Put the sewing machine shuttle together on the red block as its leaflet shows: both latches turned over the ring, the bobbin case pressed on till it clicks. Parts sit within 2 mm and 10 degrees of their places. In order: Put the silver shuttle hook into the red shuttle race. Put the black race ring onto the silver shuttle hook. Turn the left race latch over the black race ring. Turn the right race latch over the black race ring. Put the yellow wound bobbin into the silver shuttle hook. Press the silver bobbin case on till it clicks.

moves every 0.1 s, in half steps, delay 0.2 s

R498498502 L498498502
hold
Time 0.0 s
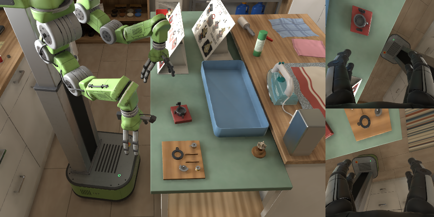C546 R476703409508600505480507402126t518426647i518574647m482574647r482426647e418670453 L496703503496599489410492458126t518574647i518426647m482426647r482574647e439670548

L498500502
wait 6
L500498504
Rt500506500i500494500m500494500r500506500 L507490511500500496500
Rt500512500i500489500m500489500r500511500 L516480524501500492500
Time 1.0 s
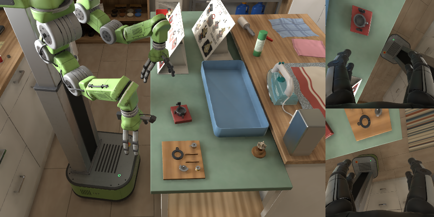C546 R476703409508600506480507402126t518426647i518574647m482574647r482426647e418670453 L496703503496599489410492458126t518574647i518426647m482426647r482574647e439671548

Rt500511500i500489500m500489500r500511500 L528468541501498488500
Rt500509499i500489499m500489499r500511499 L540456557504498484500
Rt500506500i500489500m500489500r500511500 L549446568504498480500
Rt500505500i500489500m500489500r500511500 L554440574505498476500
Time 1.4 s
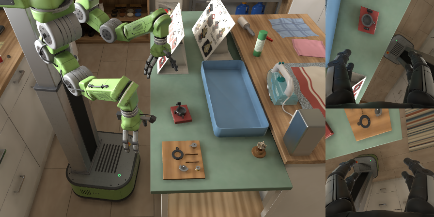C546 R476703409508600506480507402109t518438647i518562647m482562647r482438647e418670453 L501698509502599490410498457126t518574647i518426647m482426647r482574647e438669549

Rt500506500i500488500m500488500r500512500 L556438577505498476500e513490507
Rt500507500i500489498m500489498r500511498 L556438577507498477500e519492506
Rt500508500i500489494m500489494r500511494 L556438575507498477500
Rt500508500i500488488m500488488r500512488 L556438575505498474500
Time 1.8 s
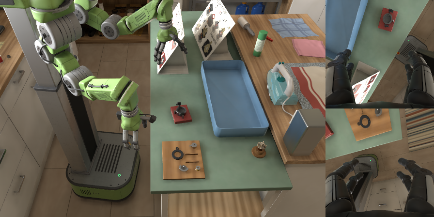C546 R476703409508600506480507402088t518445647i518549647m482549647r482451647e418670453 L513686524518598492411513456126t518574647i518426647m482426647r482574647e440666551

Rt500508498i500489486m500489486r500511486 L556438577505498474500
Rt500509494i500496493m500496493r500504493 L556440577505498476500
Rt500509491i500497495m500497495r500503495 L554442572505498476500
Rt500510488 L551446568504498478500
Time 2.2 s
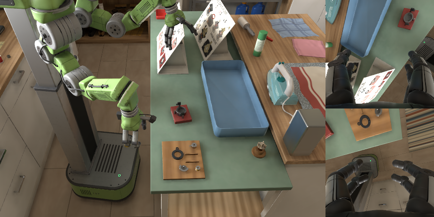C546 R476703409508600506480507402062t518455646i518533634m482533634r482467634e418670453 L526673540535594495415529456126t518574647i518426647m482426647r482574647e445664553

Rt500504494 L540454557504498482500
Rt500503496 L528466541504498486500
Rt500502496 L516480524
Rt500503500i500497499m500497499r500503499 L507490513503500494500
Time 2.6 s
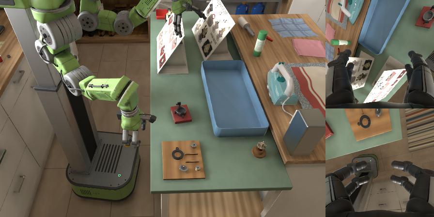C546 R477703409508600505480507402051t518465635i518532631m482532631r482468631e418670453 L537662553547588498420541456126t518574647i518426647m482426647r482574647e453663556

Rt500505501i500492497m500492497r500508497 L502494504
Rt500500499i500501500m500501500r500499500
Rt500500497
Ri500505501m500505501r500495501
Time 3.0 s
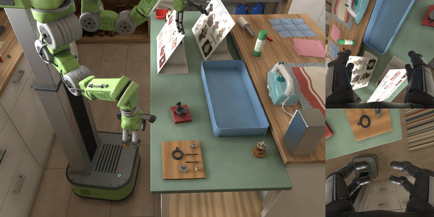C546 R476703409508600505480507402042t518469634i518528630m482528630r482472630e418670454 L539660555550587499422545456126t518574647i518426647m482426647r482574647e456663557

hold
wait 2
R496498502 L496498502
hold
hold
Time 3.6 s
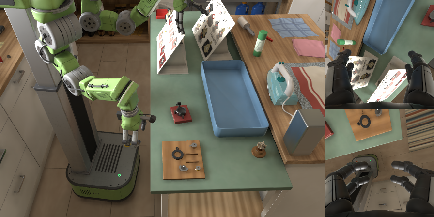C546 R476703409508600505480507402048t518468631i518532631m482532631r482468631e418670454 L539660555550587499422545456126t518574647i518426647m482426647r482574647e456663557

hold
R498502500 L496504500
R498514500e500516500 L496514500e496512500
R498530500e500532500 L498530500e496528500
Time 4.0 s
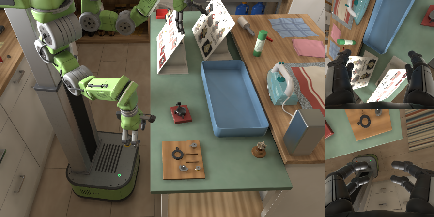C546 R476703410508600505480507402048t518468631i518532631m482532631r482468631e418670454 L539660555550587499422545456126t518574647i518426647m482426647r482574647e455663557

R498546502e500546500 L498546502e498542500
R500552502e500552500 L498552502e500552500
R500552502e500552500 L498552502e500552500
R498546500e500548500 L498546500e500548500
